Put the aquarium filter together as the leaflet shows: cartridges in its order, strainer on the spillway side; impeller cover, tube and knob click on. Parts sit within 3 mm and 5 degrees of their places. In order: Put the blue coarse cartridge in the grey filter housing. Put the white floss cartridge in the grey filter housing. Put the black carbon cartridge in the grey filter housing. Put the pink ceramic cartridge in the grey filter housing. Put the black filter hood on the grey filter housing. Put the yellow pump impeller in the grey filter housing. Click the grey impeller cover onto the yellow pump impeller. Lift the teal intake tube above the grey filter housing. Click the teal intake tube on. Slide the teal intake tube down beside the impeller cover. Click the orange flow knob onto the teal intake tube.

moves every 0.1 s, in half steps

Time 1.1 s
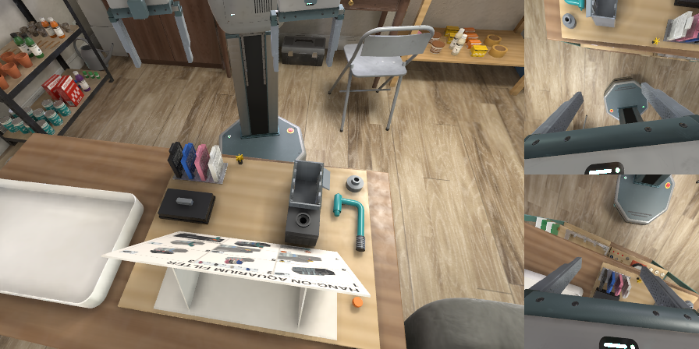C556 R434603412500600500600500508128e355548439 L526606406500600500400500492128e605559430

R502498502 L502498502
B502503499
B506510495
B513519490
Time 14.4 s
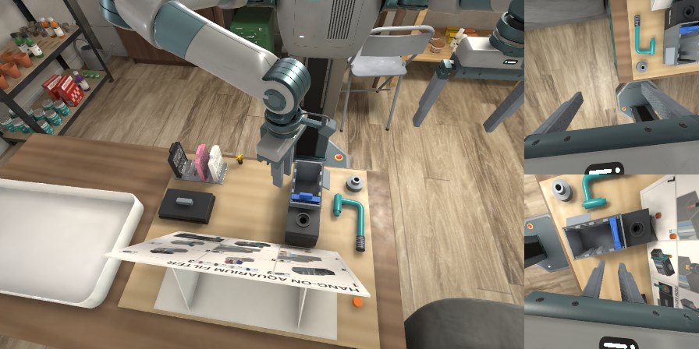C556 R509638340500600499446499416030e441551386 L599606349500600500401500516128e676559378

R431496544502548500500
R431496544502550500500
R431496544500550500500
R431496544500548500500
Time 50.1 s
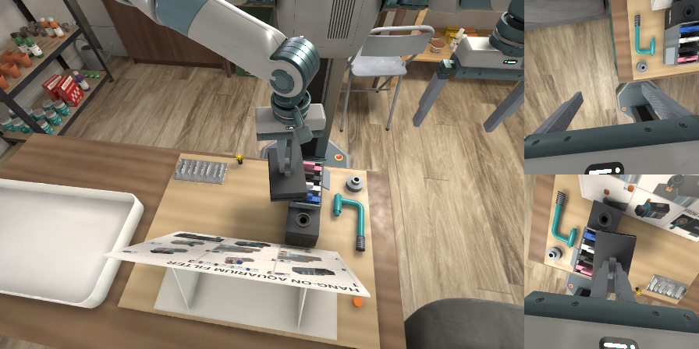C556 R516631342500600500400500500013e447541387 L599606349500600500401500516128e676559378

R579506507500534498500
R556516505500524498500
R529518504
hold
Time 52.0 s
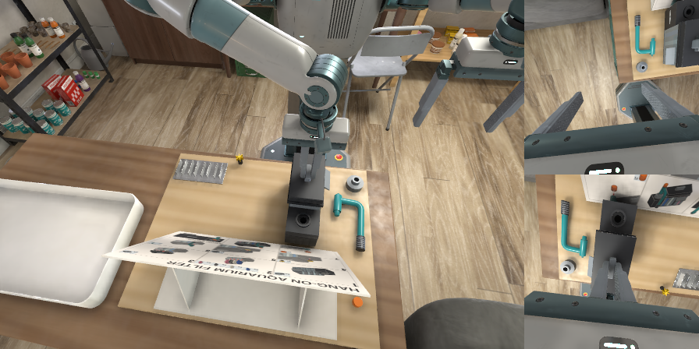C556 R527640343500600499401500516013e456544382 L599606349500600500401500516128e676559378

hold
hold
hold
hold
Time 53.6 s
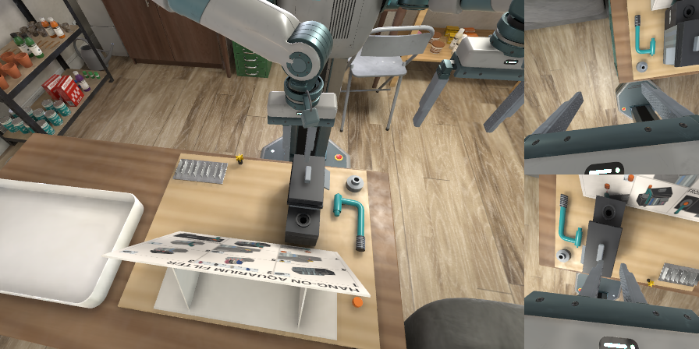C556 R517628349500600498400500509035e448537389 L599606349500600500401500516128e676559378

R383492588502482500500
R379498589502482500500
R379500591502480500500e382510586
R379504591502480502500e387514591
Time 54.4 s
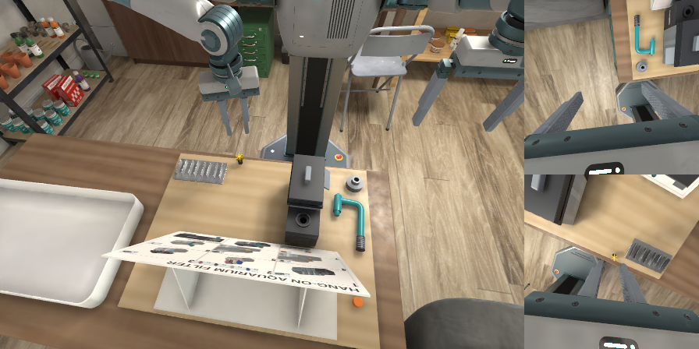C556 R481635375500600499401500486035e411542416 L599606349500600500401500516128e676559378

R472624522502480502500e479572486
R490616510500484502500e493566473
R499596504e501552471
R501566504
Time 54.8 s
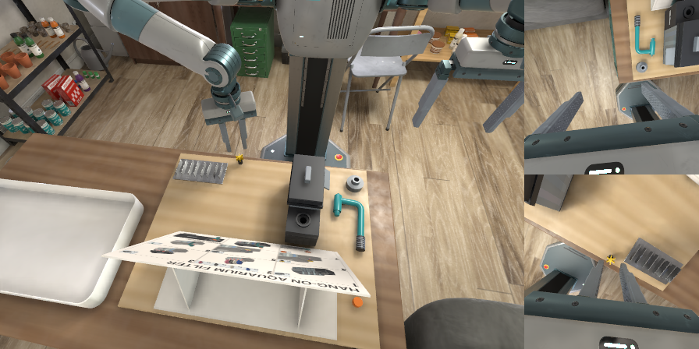C556 R479653377500600500402500478035e408553413 L599606348500600500401500516128e676559378

R501536504
hold
hold
hold
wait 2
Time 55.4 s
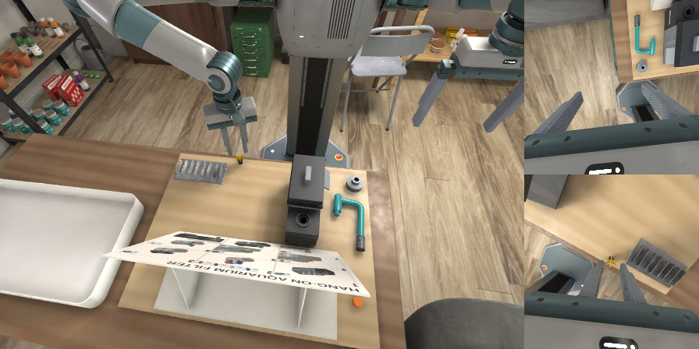C556 R479657377500600500403500478035e409555412 L599606349500600500401500516128e676559378

hold
R500498500
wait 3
R502514502
R502530502
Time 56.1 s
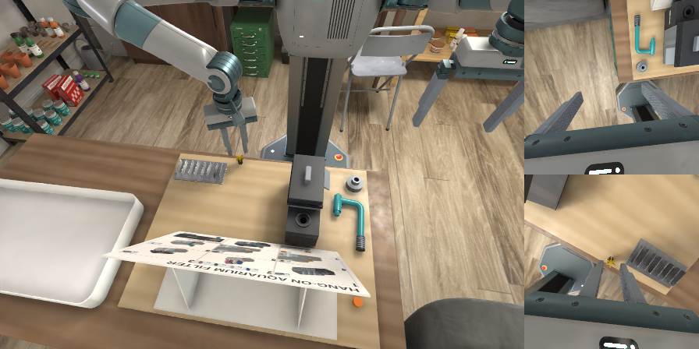C556 R479657377500600500403500478035e409555412 L599606349500600500401500516128e676559378

R502540502
R502540502500502498500
R502528502
hold
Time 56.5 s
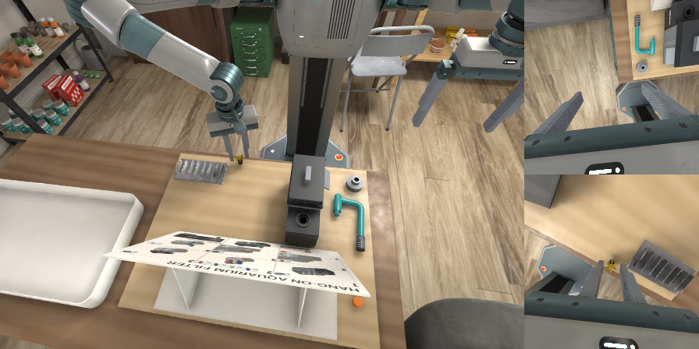C556 R479663377500600500402500478035e409560410 L599606349500600500401500516128e676559378

R500502502500500500500
R499500504500500500465
hold
hold
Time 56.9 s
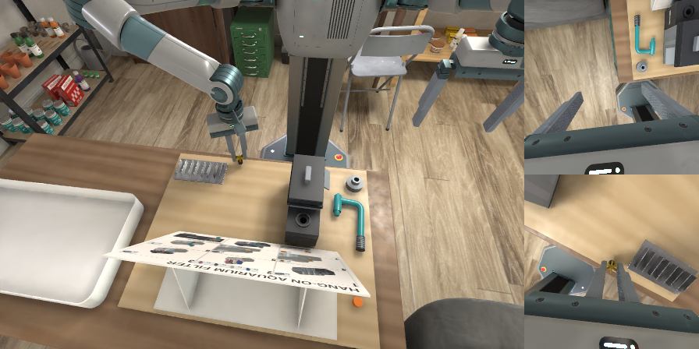C556 R479664377500600500402500479022e409560410 L599606349500600500401500516128e676559378

R500498502
R500496500 L496500503500500500460
R499478496 L487516505500500500460
R499458486e505472503 L475536507500500500460
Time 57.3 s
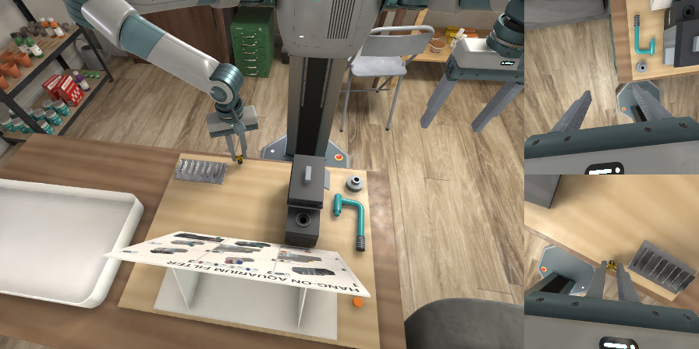C556 R479662376500600500402500478022e409560410 L598607349500600500401500516087e675559378

R495452452500506500500 L457562508500500500460
R492456416500510500500 L443580511500500500460
R490466388500514500500 L433596511
R487470372500514500500e541492457 L427604512e449542457
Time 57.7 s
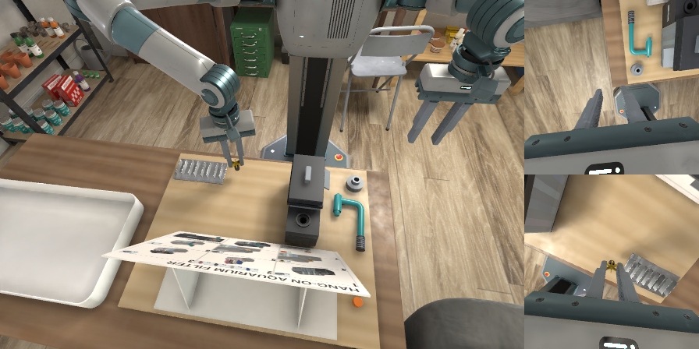C556 R478656363500600500401500484022e412556408 L589621350501600501401501516040e670564373

R489470368498516500500 L423606513e445544456
R492468367498516500500 L423606515e441548457
R505468371498516500500 L423606515e437552457
R525466375498518500500 L425606515498498502500
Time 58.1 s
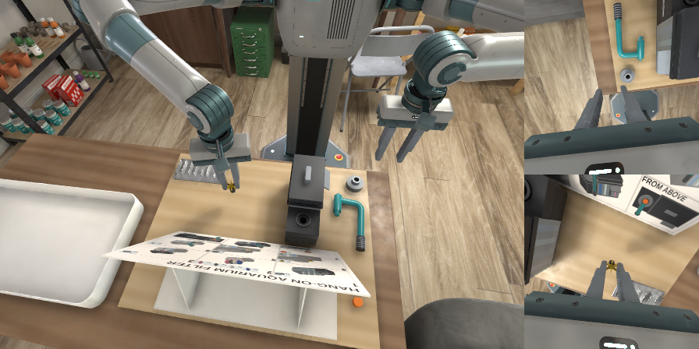C556 R477651341501600501400501493022e420555400 L576639352501600501401501516040e661571365

R555464387496518501500 L429602514
R581464405496518503500 L435594513
R608466428496518503500 L449578512
R623468450498518500500 L467560508
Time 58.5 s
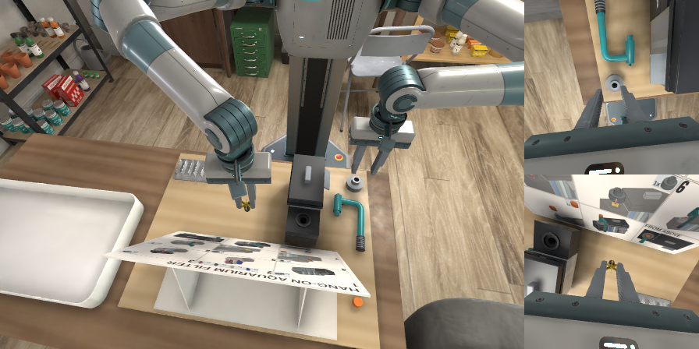C556 R491646325500600500400500504022e435555389 L566654353500600500401500515040e651580360

R631468462498516500500 L483536505
R633470470500516498500e612490450
R627472473500514500500e612492456 L496504503
R618476477500514500500
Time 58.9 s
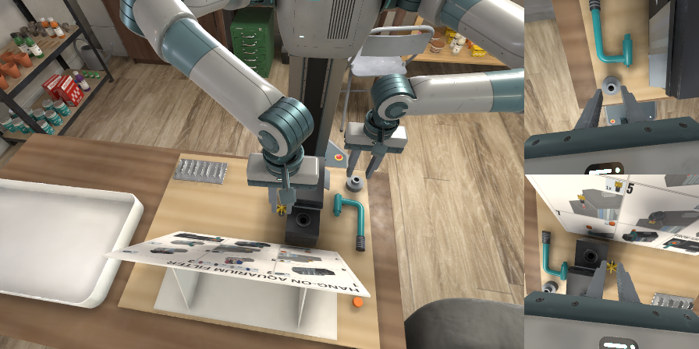C556 R512641320500600500401500512022e453552381 L564658354500600500401500515040e649583359

R592490482498510500500
R563506488498508498500
R533510493
R512508500
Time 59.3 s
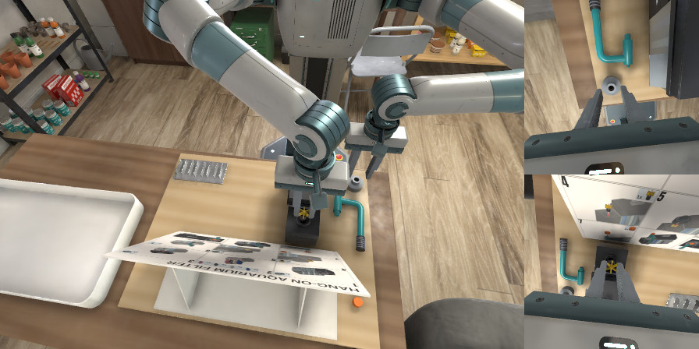C556 R523642317500600500401500517022e464553377 L564658354500600500401500515040e649583359

hold
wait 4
L500498502
hold
hold
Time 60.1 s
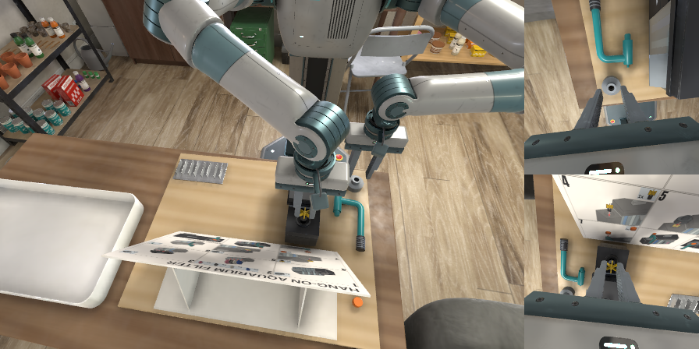C556 R523642317500600500401500517022e464554377 L564658354500600500401500515040e649583359

R498508502
R498520502500502500500
R498530502
R498532502
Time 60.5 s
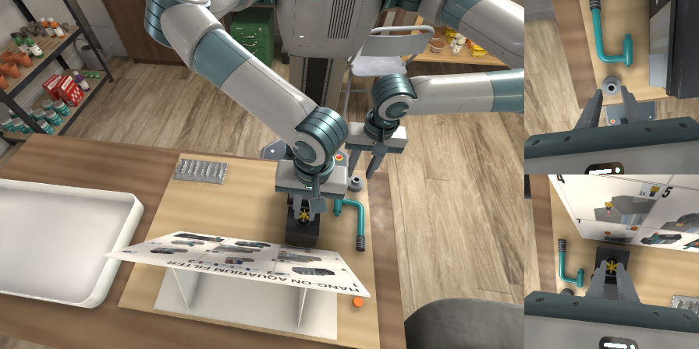C556 R523646317500600500402500518022e464555376 L564658354500600500401500515040e649583359

R500532502
R500530502
hold
R498510502
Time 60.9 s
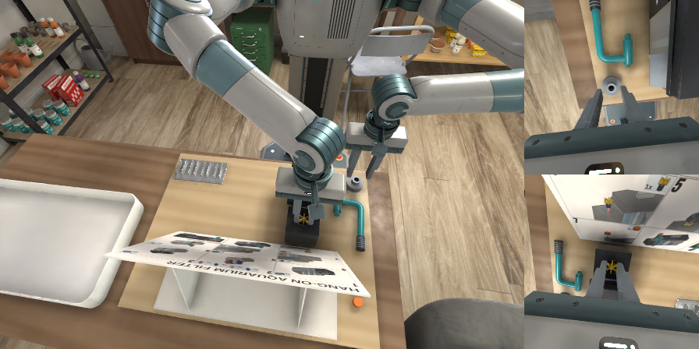C556 R523650317500600500402500518022e464558376 L564658354500600500401500515040e649583359

hold
hold
hold
R499498504500500500510 L500516500
R499498504500500500508 L500534498
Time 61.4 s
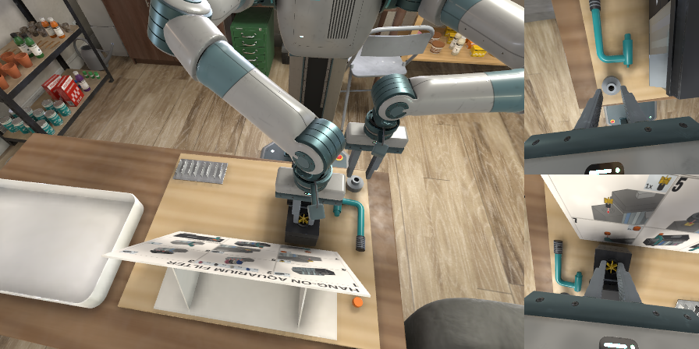C556 R523651317500600500402500518032e464558375 L564658354500600500401500515040e649584359

L500546498
L498544498
L498530500
R498494502
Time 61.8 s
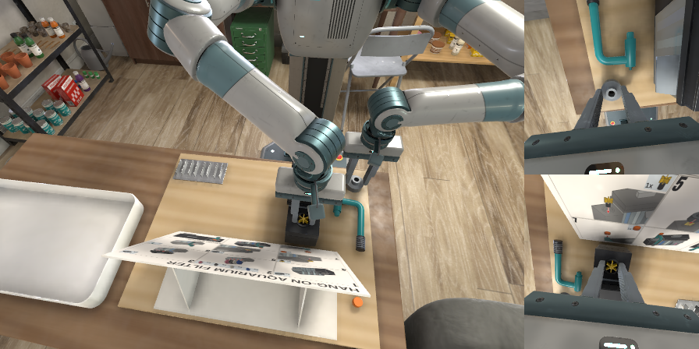C556 R523651317500600500402500518030e464558376 L564665353500600500401500515040e648588359

R498474502
R493450505 L500498502498500500460
R471430518
R443426533
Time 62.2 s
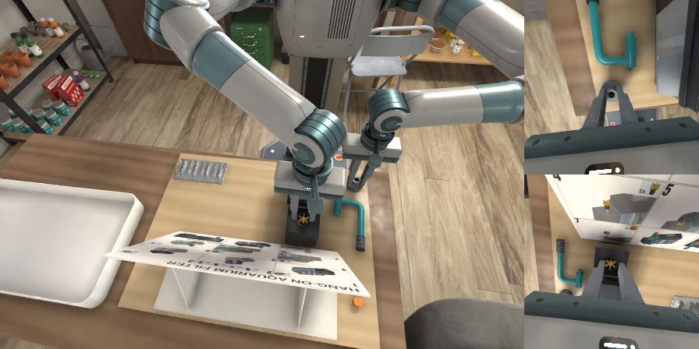C556 R522645318500600500402500518030e463555377 L565666353500600500401500515023e649588359

R410442550 L498498502
R388468563e396468551
R375488569
R373496572 L498494502
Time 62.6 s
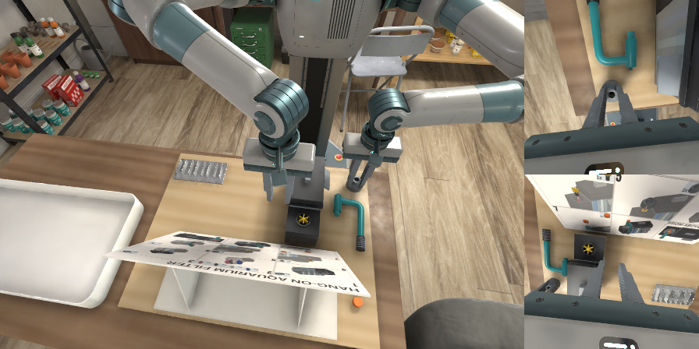C556 R505638326500600499402500518030e446548385 L564666353500600500401500515023e649589359

R374498573 L498476502
R376502573 L498452500500502498500
R385518567 L491430483500510498500
R401536558e423520554 L481420463500516498500
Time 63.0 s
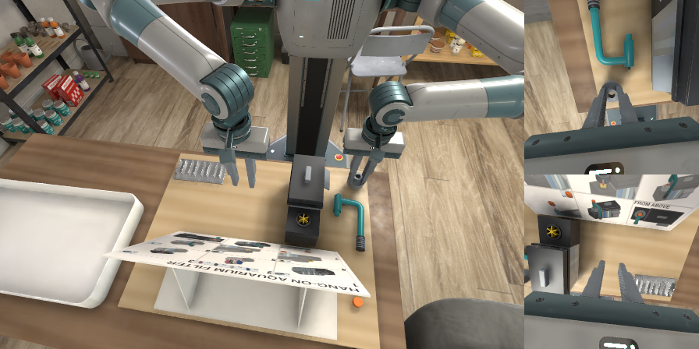C556 R485638338500600499402501518030e427548397 L564660352500600499401500516023e648585359

R432550540e453526530 L466432429502522500500e458458484
R463554521e477528509 L455452403502524500500e443470480
R485540509 L447468384500526500500e428478477
L443476377498524500500
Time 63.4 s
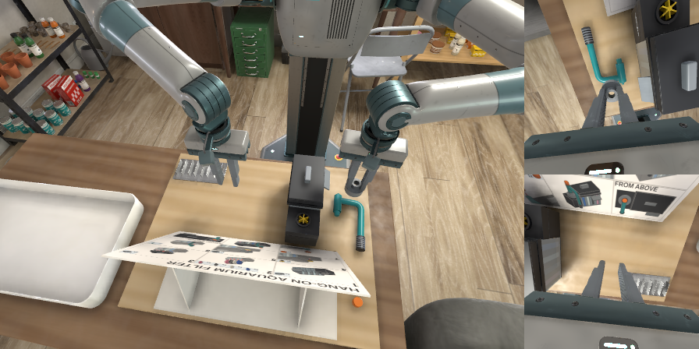C556 R476647342500600500402500518030e420551401 L557651338500600501404500529023e640579356

L443476377496524501500
L442474379496526501500
L435472384496528501500
L425468396496530501500
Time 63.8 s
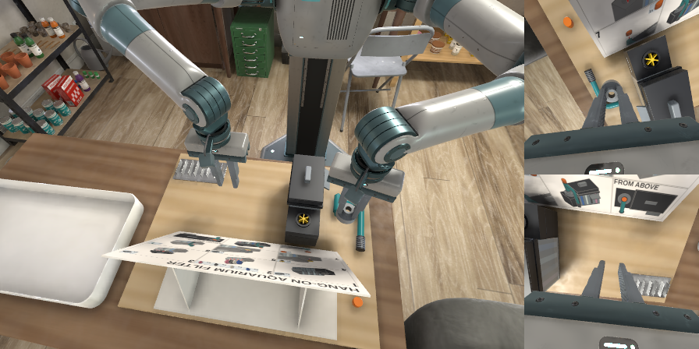C556 R476647343500600500402500518030e420552402 L548647318500600501410500543023e625578352

L408462436498530500500
L397456483496530501500
L394456529496528501500
L404462551496524501500
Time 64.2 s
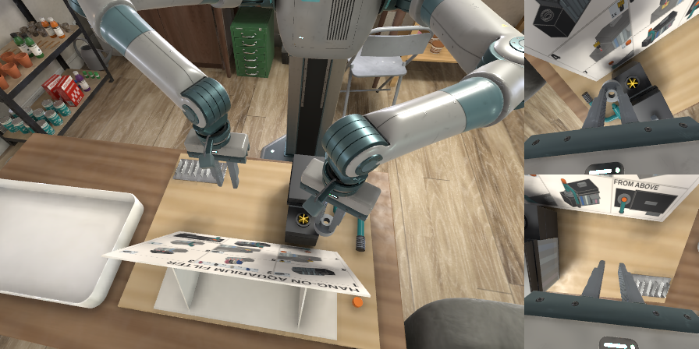C556 R476648342500600500402500518030e420552401 L532641311500600500418500557023e607575351

L432490548500518500500
L463518530
L486526513
hold
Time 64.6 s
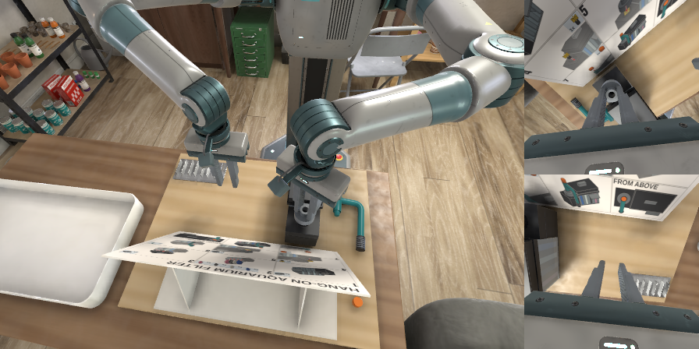C556 R476647343500600500402500518030e420552401 L523641317501600500423500564023e601575351

hold
hold
L501498504498500500500
hold
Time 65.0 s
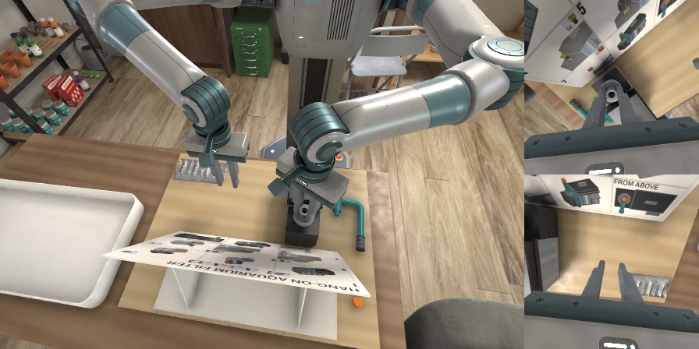C556 R476647343500600500402500518030e420552402 L522642317500600500423500564023e601575351

L502498502
hold
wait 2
R505498503 L507496503
hold
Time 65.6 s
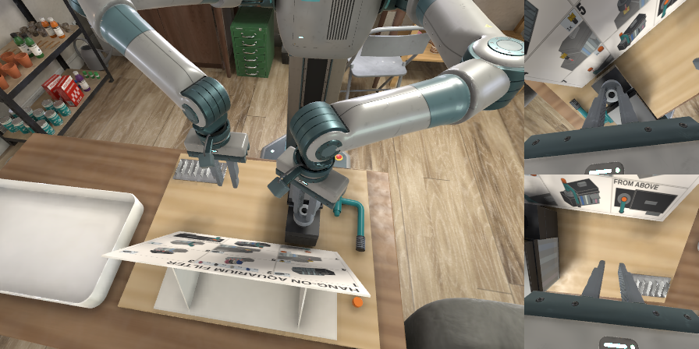C556 R476647343500600500402500518030e420552401 L522642317500600500423500564023e601575351

hold
hold
L502498502
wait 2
L505508505493500507500
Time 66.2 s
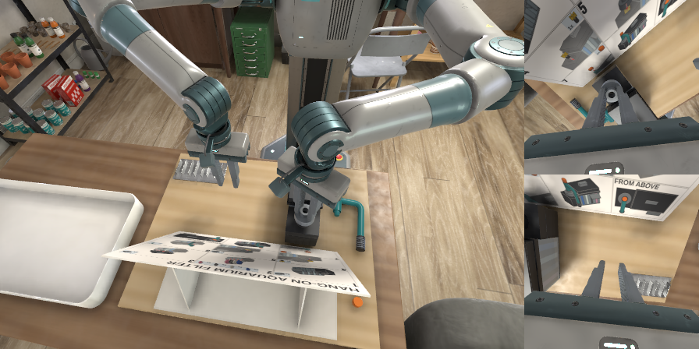C556 R476648343500600500402500518030e420552401 L523642317500600500423500564023e601575351

L506516509486500513500
L508520509486500513500
L505516507
L500510502
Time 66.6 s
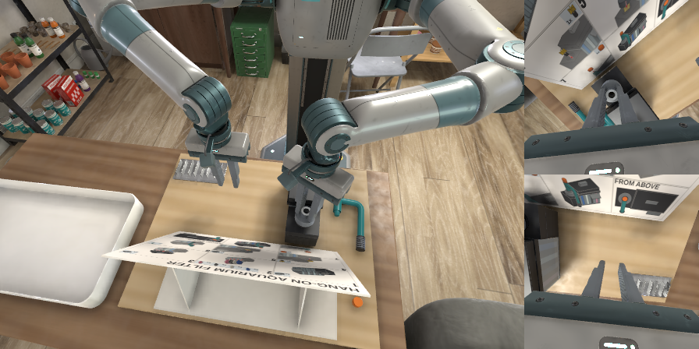C556 R476647343500600500402500518030e420552401 L524645318494600493423500564023e608577351

L498506498500500500500
L495502497505500495500
R502498502 L498502498510500490500
L500504500512500489500
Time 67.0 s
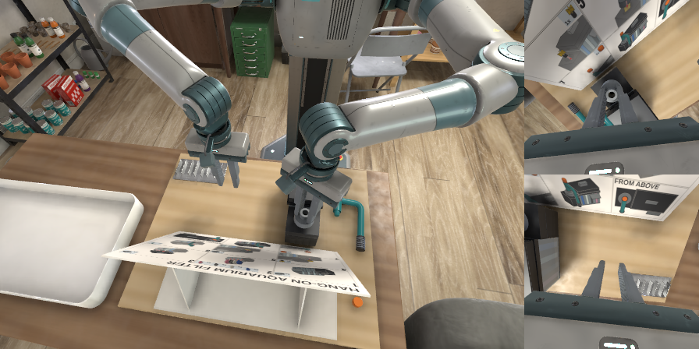C556 R476647343500600500402500518030e420552401 L523646317496600495423500564023e605578351

L500504502509500492500
hold
L502506502
hold
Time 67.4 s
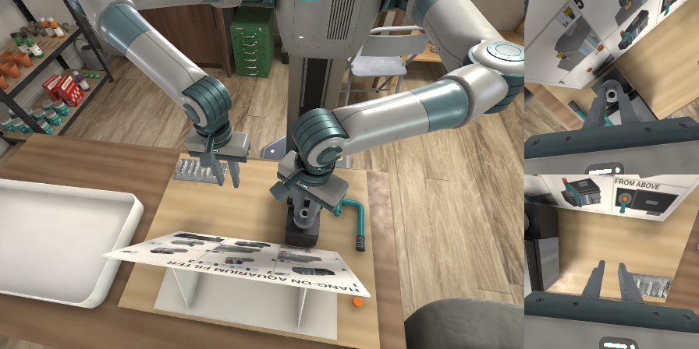C556 R476647343500600500402500518030e420552401 L523646317500600499423500564023e602577351

hold
L505496505493500505500
L506490509486500511500
L506492509486500511500
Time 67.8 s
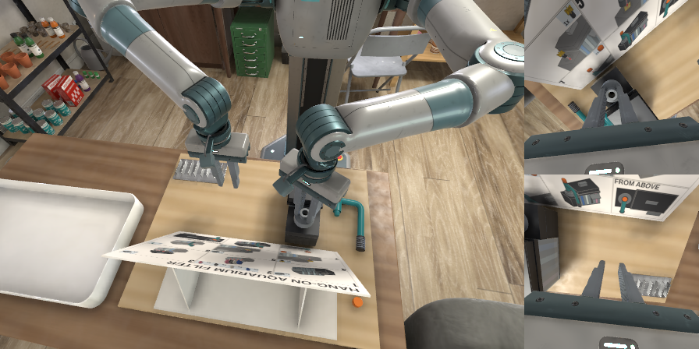C556 R476648342500600500402500518030e420552401 L523646318496600495423501564023e605577351

L505496507
L502500502
L498504498502500500500
L497504496507500495500
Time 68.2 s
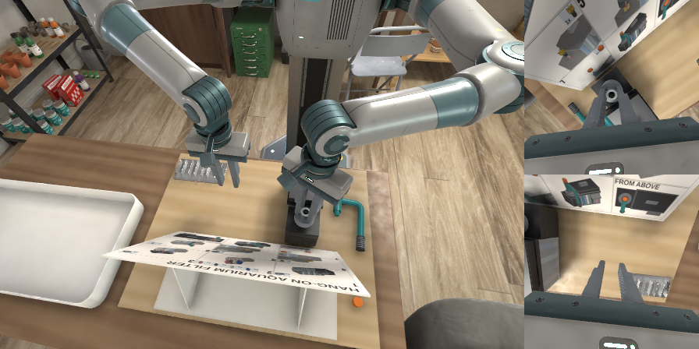C556 R476647343500600500402500518030e420552401 L523646318495600493423500564023e607578351

L498504498511500492500
L500502500511500492500
L500502502509500492500
hold
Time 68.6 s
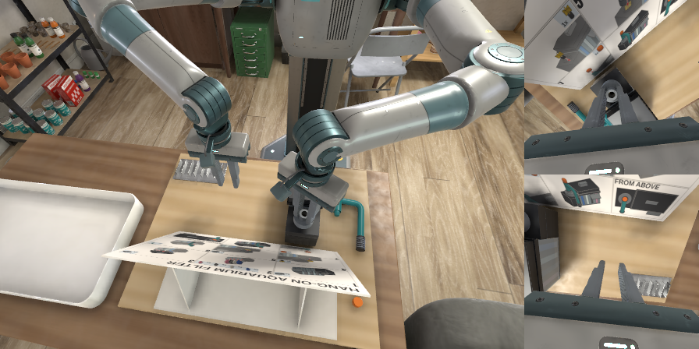C556 R476648343500600500402500518030e420552401 L523647317499600499423500564023e602578351

hold
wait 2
L502500502
L502504502
L502514502
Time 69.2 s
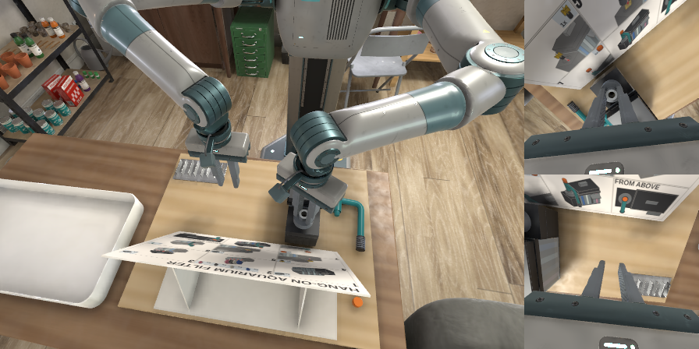C556 R476647343500600500402500518030e420552401 L523647317500600500423500564023e601578351

L502522502
L502524502
hold
hold
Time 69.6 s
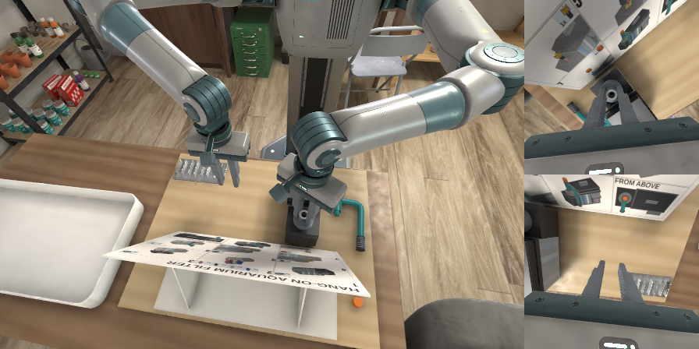C556 R476647343500600500402500518030e420552401 L523647317500600499423500564023e601579351

L503522504
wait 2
L502514502
L502504502500500500500
L502500502
L502498502
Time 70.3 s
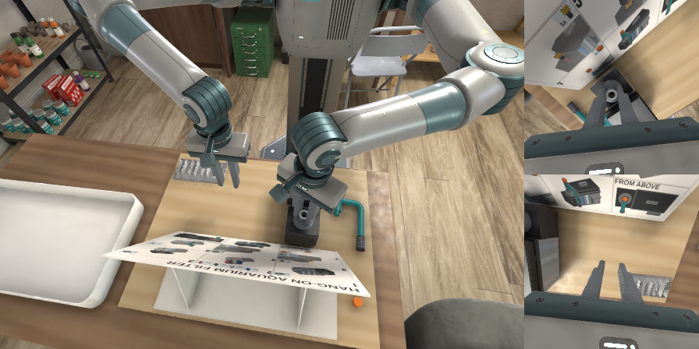C556 R476648343500600500402500518030e420552401 L523647317500600500423500564023e601578351

L502496502
L502494502
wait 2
L502496502
L502498502500500500510
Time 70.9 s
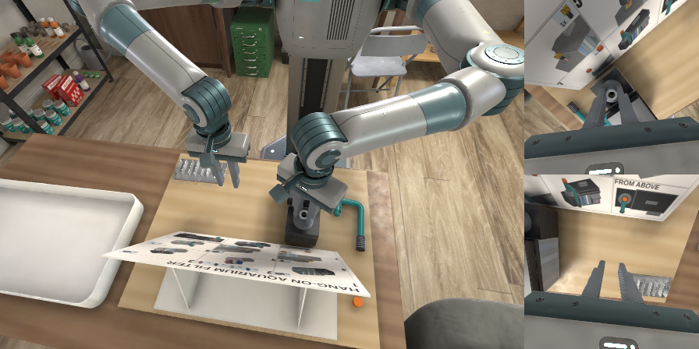C556 R476647343500600500402500518030e420552401 L523647317500600500423500564025e601578351

L503498504500500500509
hold
hold
L502496502
L502476502
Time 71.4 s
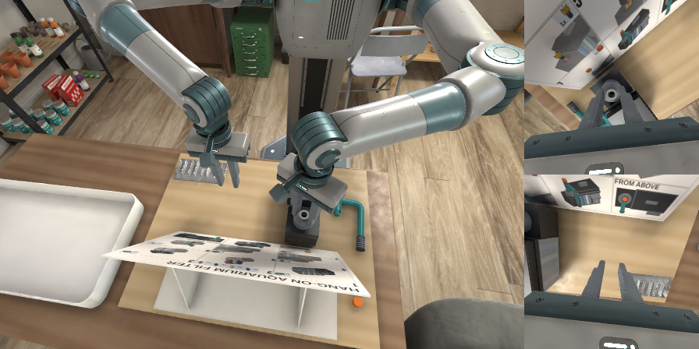C556 R476647343500600500402500518030e420552401 L523647317500600500423500564032e601578351

L509454502500498500500
L537440503498492502500
L572444504498484502506
L609460503501476504500e604476502
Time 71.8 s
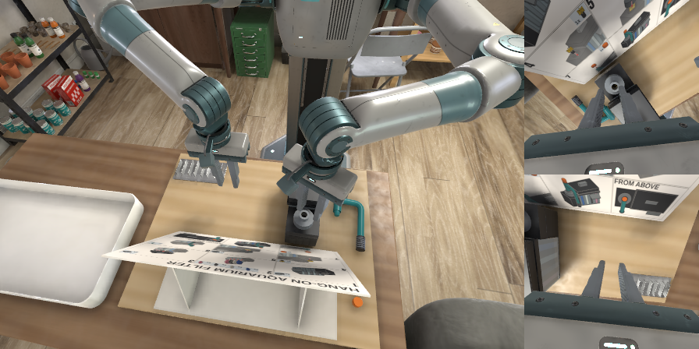C556 R476648343500600500402500518030e420552401 L527639317499600499421500561038e607574351

L629480503501470504500
L639492503503466504500
L638504506501466504500
L621530505501464504500
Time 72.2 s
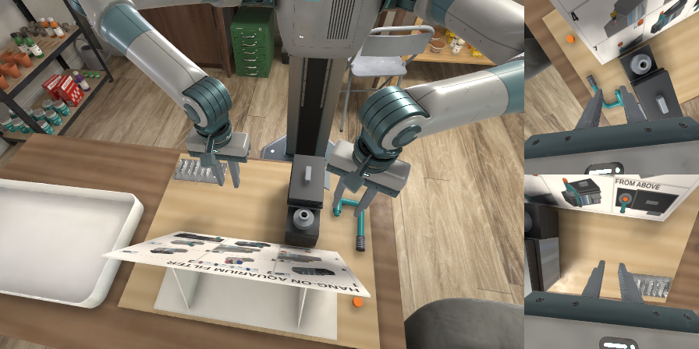C556 R476647343500600500402500518030e420552401 L548637318497600499411498546038e628572353

L599562505501462504500
L564592504503466504500
L533606502501472504500
L511598502500482502500
